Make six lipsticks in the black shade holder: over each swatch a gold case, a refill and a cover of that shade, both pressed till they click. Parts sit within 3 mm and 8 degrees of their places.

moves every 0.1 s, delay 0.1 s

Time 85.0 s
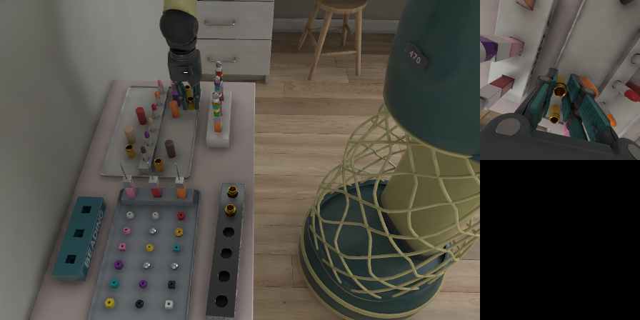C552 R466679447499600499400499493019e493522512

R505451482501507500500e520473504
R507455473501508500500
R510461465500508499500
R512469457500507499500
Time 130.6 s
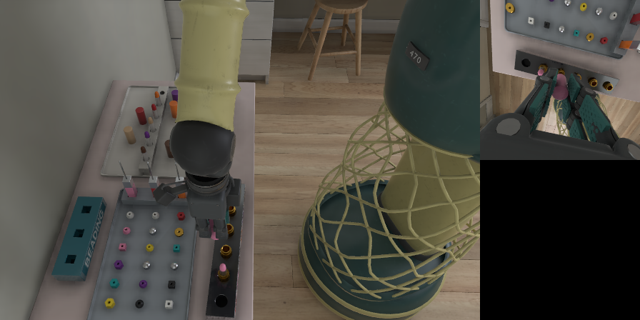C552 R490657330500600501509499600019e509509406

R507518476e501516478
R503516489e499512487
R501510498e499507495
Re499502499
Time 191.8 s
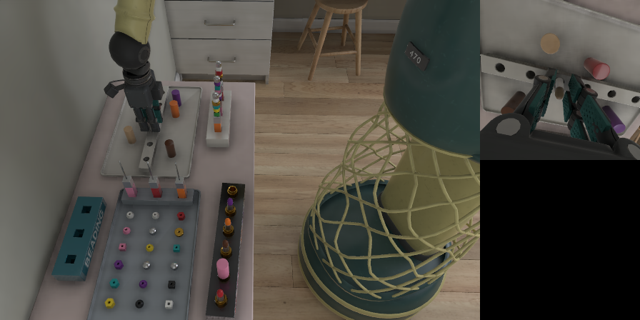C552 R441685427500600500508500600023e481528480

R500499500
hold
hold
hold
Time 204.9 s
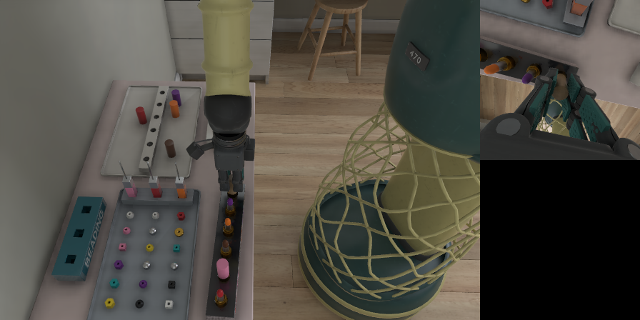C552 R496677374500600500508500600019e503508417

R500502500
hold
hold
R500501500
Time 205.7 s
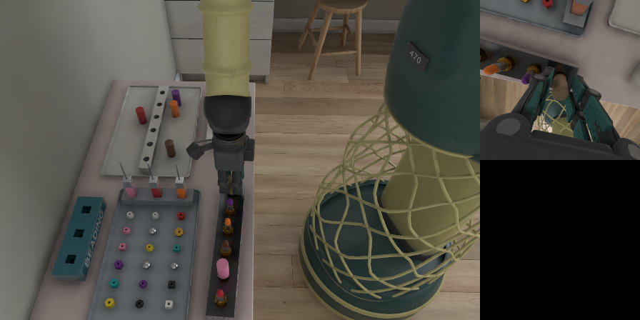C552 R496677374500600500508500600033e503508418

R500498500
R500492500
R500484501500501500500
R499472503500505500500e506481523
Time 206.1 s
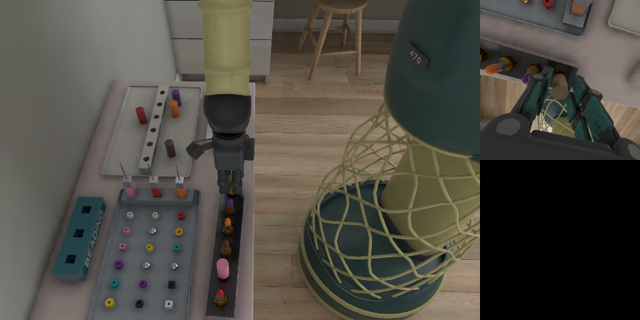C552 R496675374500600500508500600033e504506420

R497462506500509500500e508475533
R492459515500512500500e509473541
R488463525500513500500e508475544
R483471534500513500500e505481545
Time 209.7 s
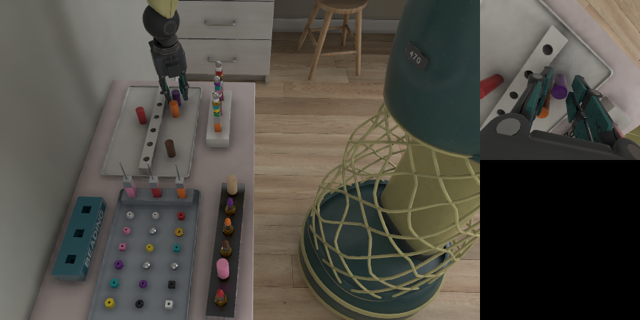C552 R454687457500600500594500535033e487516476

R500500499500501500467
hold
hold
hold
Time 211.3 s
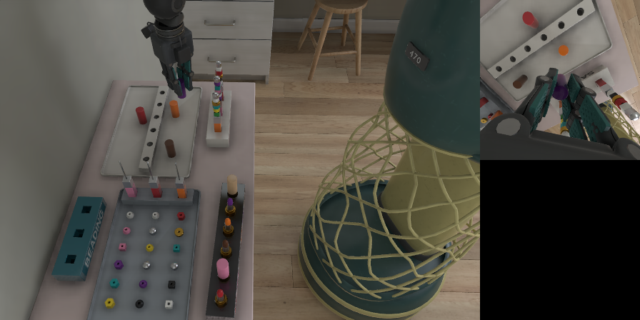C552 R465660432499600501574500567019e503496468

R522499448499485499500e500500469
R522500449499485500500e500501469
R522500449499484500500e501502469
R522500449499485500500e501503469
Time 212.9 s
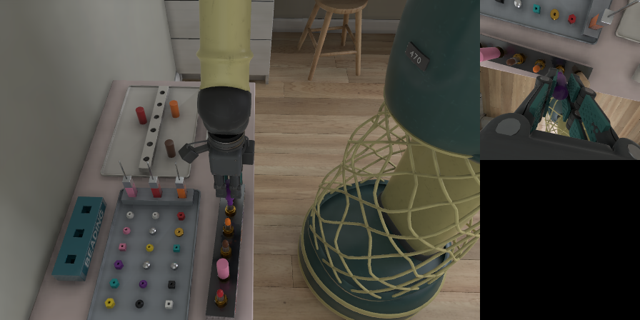C552 R495663361500600500508500600019e505503423

hold
R500504499
R500509499
R500514500
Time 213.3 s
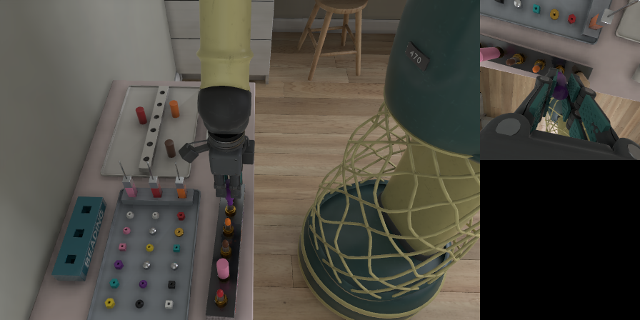C552 R495664361500600500508500600019e505504421

R500516500e495511492
R500516500e494511492
R500515500e497510490
R500513500e499508489
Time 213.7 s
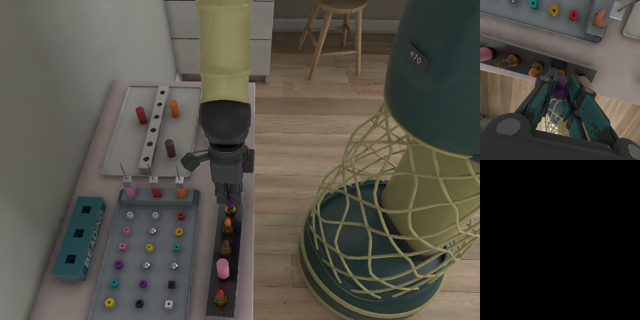C552 R495671361500600500508500600019e503509417

R501512500
R500509500
R500506500
R500504500
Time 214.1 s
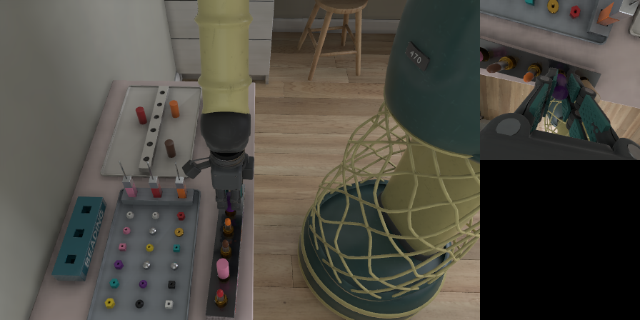C552 R495676361500600500508500600019e502511414

R500503500
hold
R500502500
hold
hold
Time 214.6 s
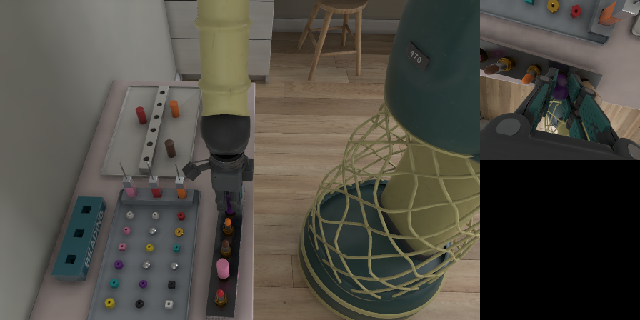C552 R495677361500600500508500600019e502512414

R500501500
R500500500500500500515
hold
hold
hold
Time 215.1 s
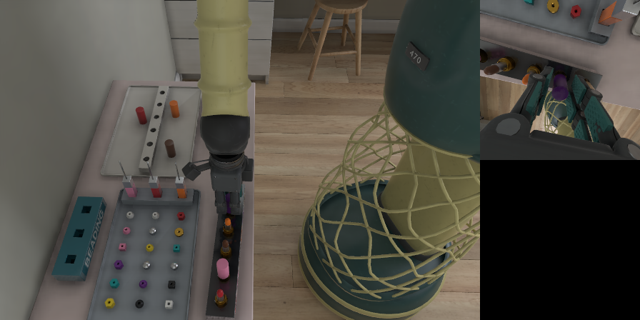C552 R495677361500600500508500600034e502512414

R501498500
R500493500
R500485501
R499477503
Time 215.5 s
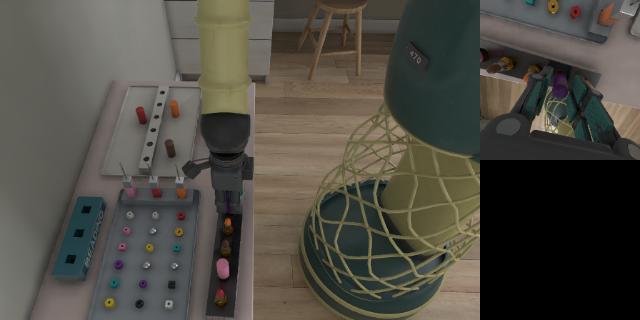C552 R495674361500600500508500600034e503509416

R497473507
R490479520e496487533
R483488534e490492539
R478496544e489496541
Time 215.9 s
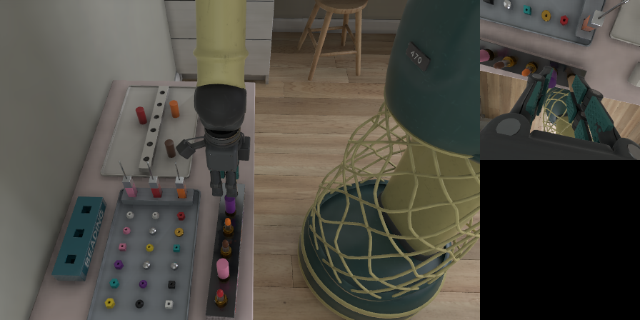C552 R491665370500600500508500600034e502503429

R477499547e490497540
R478500547e490499540
R478499547501500500500e491499541
R478500548e492501542
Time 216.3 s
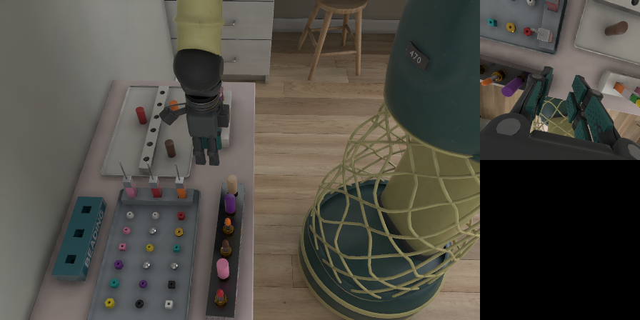C552 R481664390500600499508501600034e498503447

R477500547
R477500547
R477500546e496503544
R477500546e497505546
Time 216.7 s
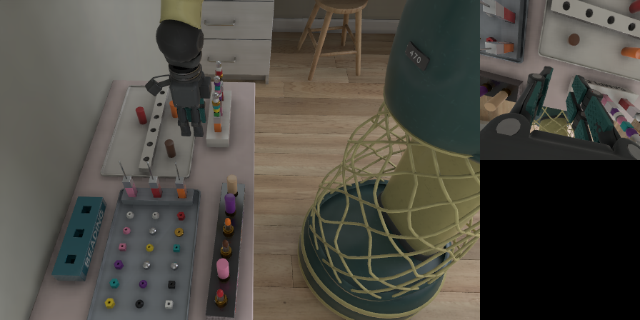C552 R471664411500600500508500600034e495504467

R477500548e499506545
R478501547
R478504545
R479510543e498513535
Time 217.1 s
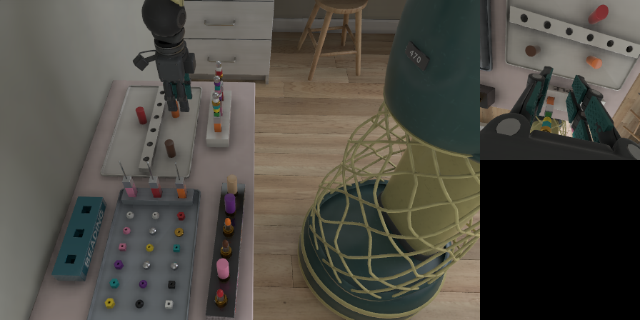C552 R461665432500600499508501600034e495507487

R481517539
R487525529
R491529517
R496524507
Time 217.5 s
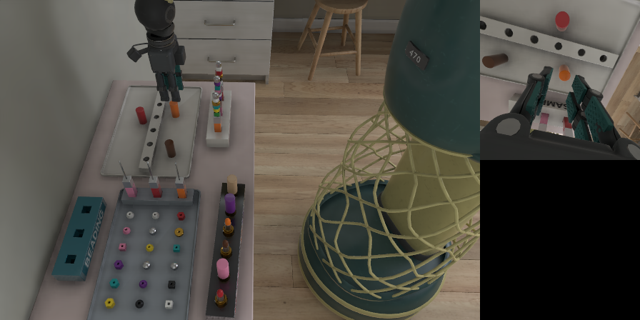C552 R454675445500600500508500600034e491515494

R499515502e492510496
Re497505499
R501501500500500500500
hold
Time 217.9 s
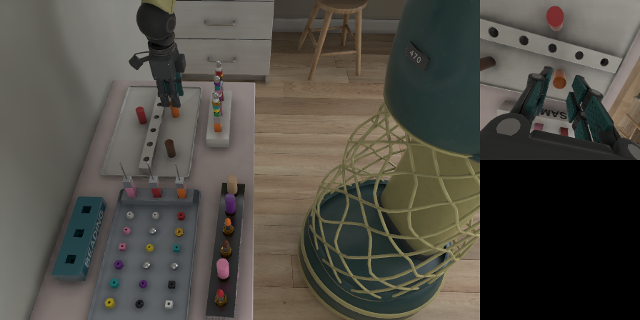C552 R454679446500600500508500600034e489518493

hold
hold
R501505500
R500510500
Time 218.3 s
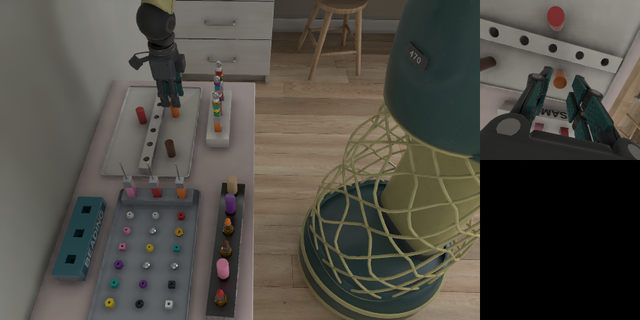C552 R454680445500600500508500600034e489518493

R500513500
R500513500
R501512500
R500508499
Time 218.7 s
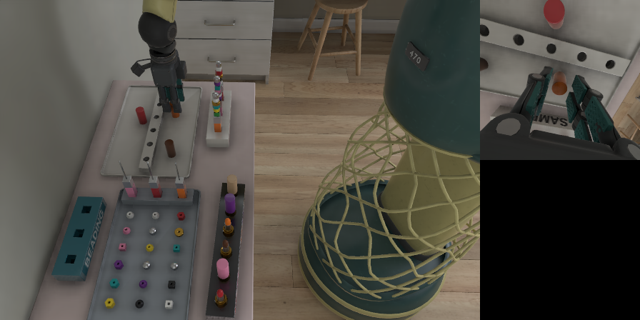C552 R454686446500600500508500600034e486522490

R500504499
R500502500
hold
hold
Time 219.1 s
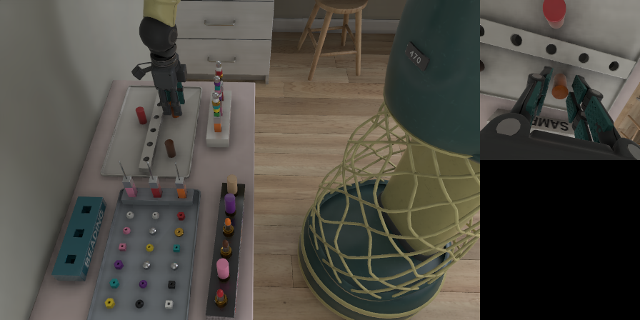C552 R454687445500600500508500600034e485523489

R501500500500500500466
hold
hold
R500499500
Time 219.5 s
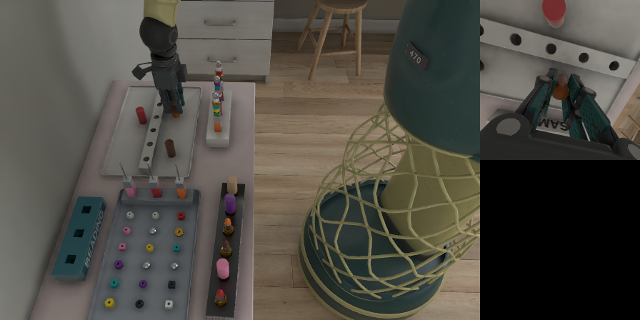C552 R454687445500600500508500600019e485523488

R500498500
R500492499
R501483498
R502469495e514481513
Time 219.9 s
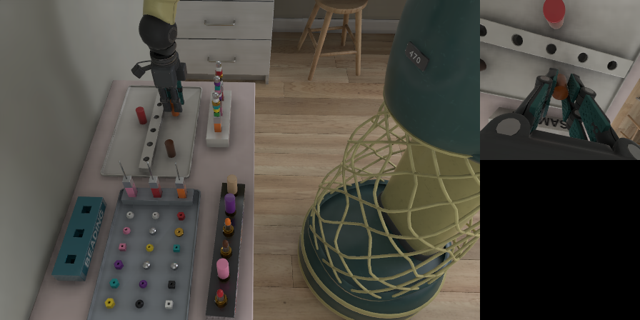C552 R454684445500600500508500600019e487520490

R504457489e520475515
R509456479e519473504
R513462469e516476492
R516472459e510480478
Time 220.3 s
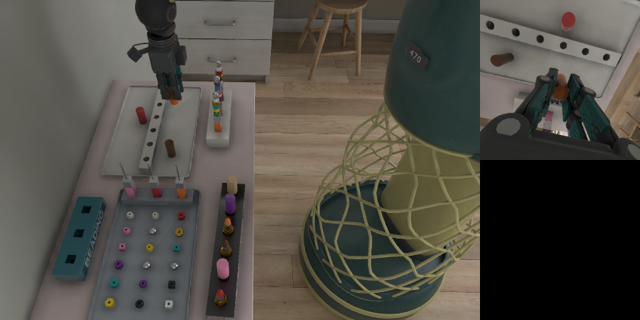C552 R458666437500600500508500600019e495509491

R519481454e505485469
R521489451e502489462
R521494450e500493459
R521498449e499496457
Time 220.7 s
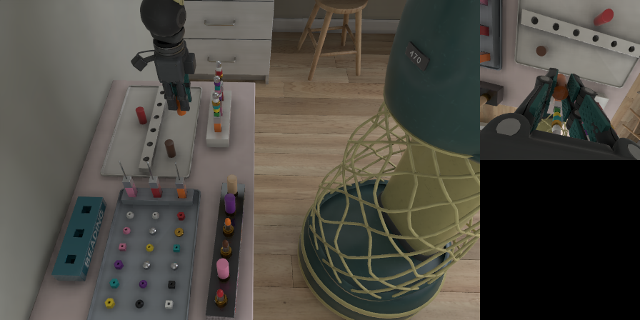C552 R466660416500600501508499600019e497503474

R521500449e500497456
R521500449e502499457
R520499449e503500458
R521500449e504501458
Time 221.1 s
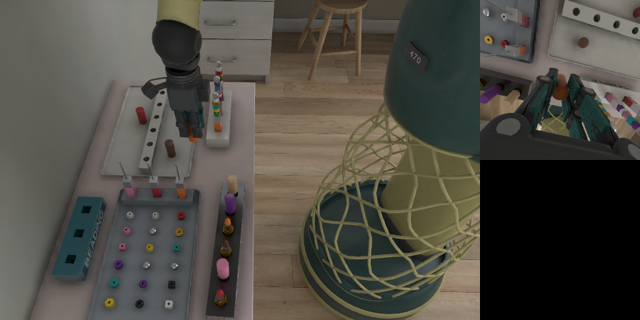C552 R475660394500600501508499600019e498502454

R521500449e505502459
R521500449e506502460
R521499449e507503461
R521500450e507504462
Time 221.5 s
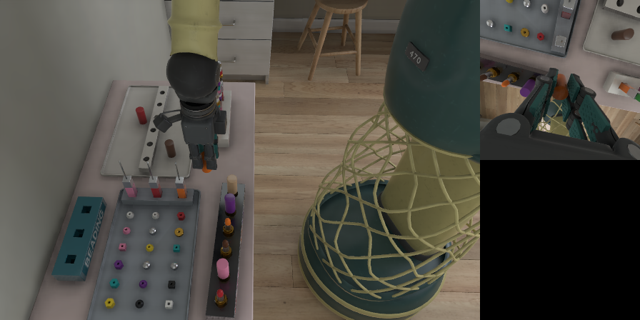C552 R485660372500600501508499600019e501503436

R520500451e508506464
R518501455e508507467
R516503462e506507471
R511505475e503507479
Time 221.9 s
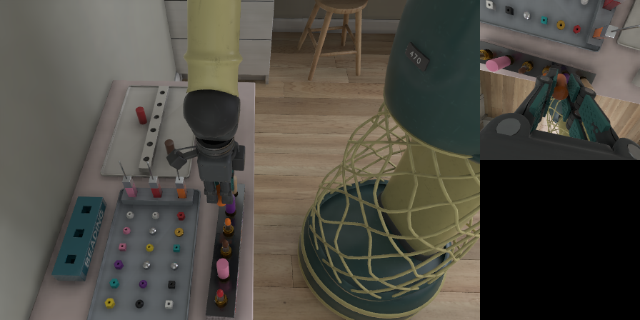C552 R493661352500600501508499600019e504506420

R505507487e501506487
R502505495e500504495
Re500501499
hold
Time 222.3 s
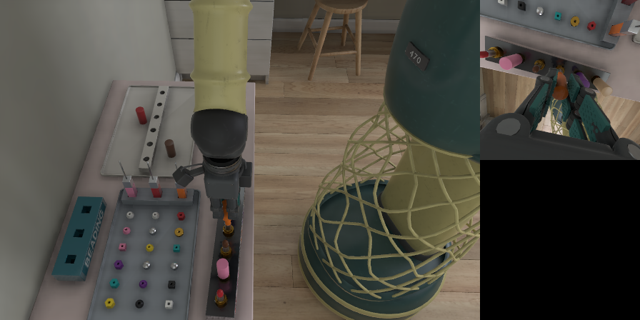C552 R494663349501600500508500600019e504507417

hold
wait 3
R500500501
hold
hold
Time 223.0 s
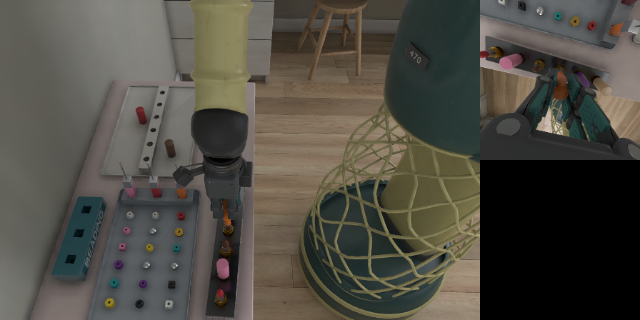C552 R494663349500600500508500600019e504507417

hold
R500505499
R500510499
R500514500
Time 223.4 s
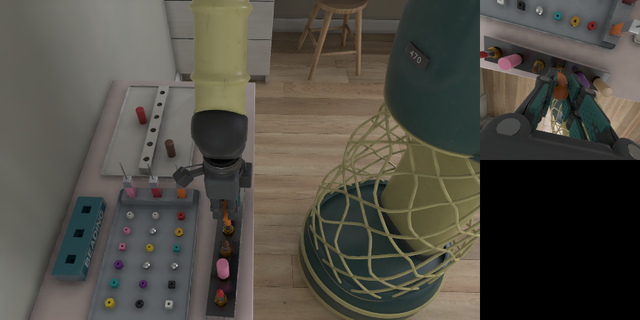C552 R494665349501600500508500600019e504509415

R500515500e497509492
R500516500e497510491
R500516500500500501500e498509490
R501514500
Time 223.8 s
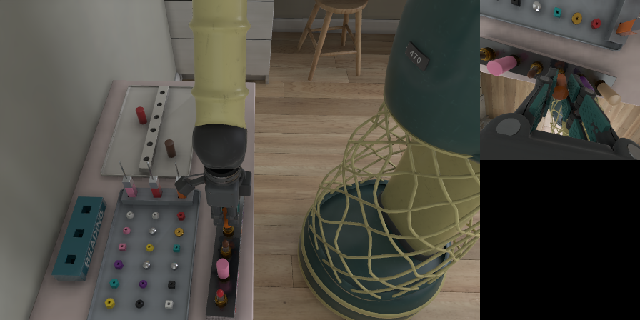C552 R494672349500600500508500600019e502513412

R501512500
R500508500
R500506500
R500505500
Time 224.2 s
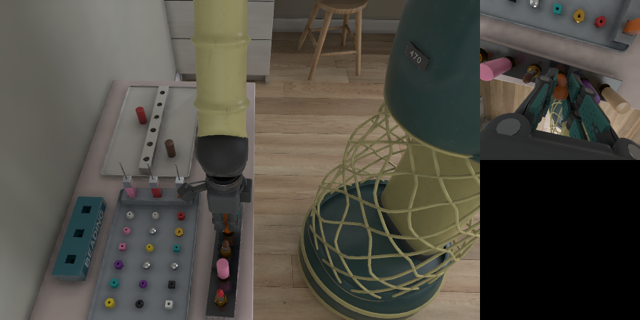C552 R494676349500600500508500600019e502515409

R500504500
hold
hold
R500501501
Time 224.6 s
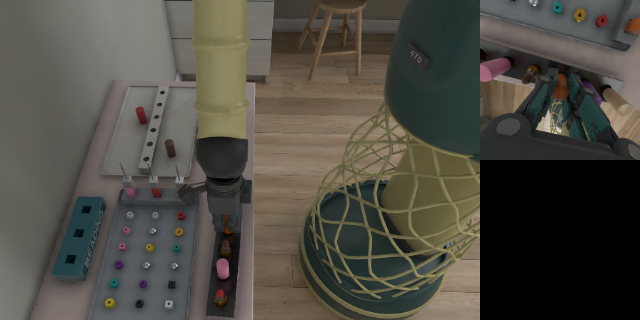C552 R494677349500600500508500600019e502516409

R500500500500500500515
hold
hold
hold
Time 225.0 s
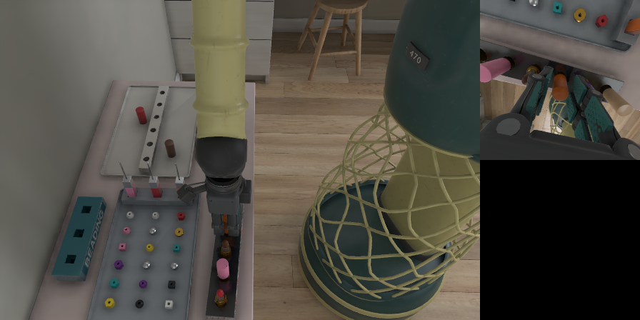C552 R494677349500600500508500600034e502516409

R500498500
R500492500
R500484501
R499472503
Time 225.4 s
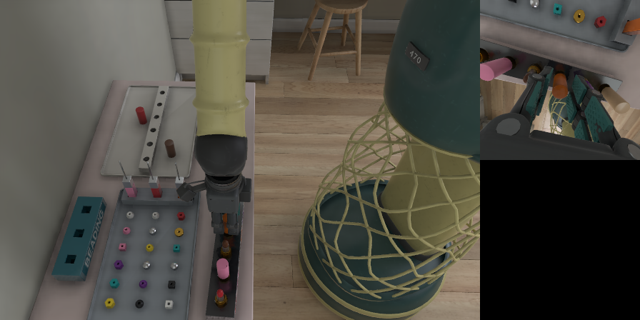C552 R494674349500600500508500600034e502514411

R496462506e503477528
R491462514e500478536
R484468524e497482541
R478477533e494487544
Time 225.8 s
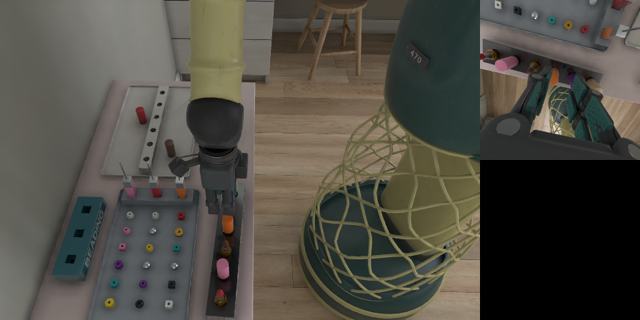C552 R490658355500600500508500600034e503504425

R474485540e491492544
R472493544e490496543
R472498544e490500541
R472500544e490502540
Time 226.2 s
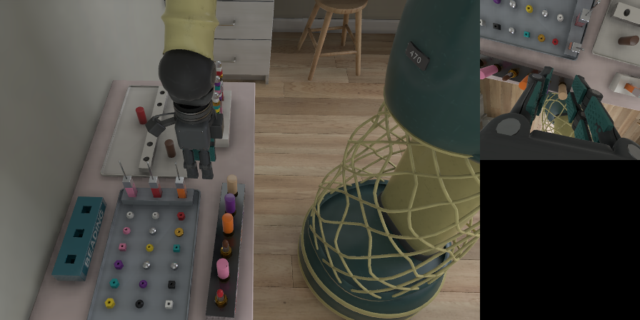C552 R478654373500600500508500600034e499502444

R471500545e491502540
R472503544e492505538
R473508543e492508535
R474515541e490511529
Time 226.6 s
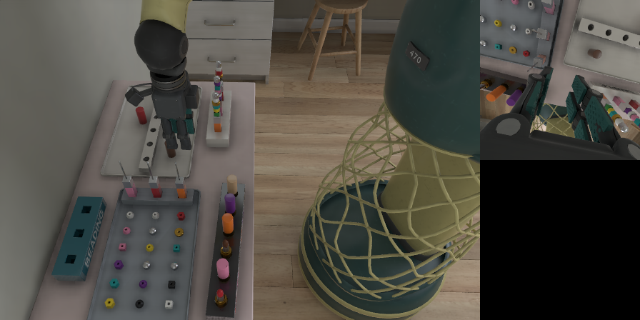C552 R466655393500600499508500600034e495505462

R475521538e488514523
R480528531e486518513
R485533524e486520504
R490536516e486521494
